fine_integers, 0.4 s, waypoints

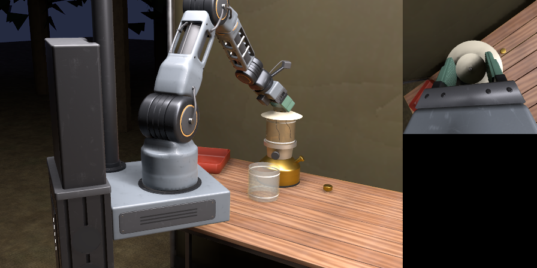R 557 300 274, 75 9 -66, 13 -99 1, 58. Base. Camera -268 -1052 588, 35 90 -26, 93 -36 1
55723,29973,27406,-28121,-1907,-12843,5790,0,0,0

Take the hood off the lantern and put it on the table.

55904,29247,33844,-28191,-1425,-13110,4795,0,0,0
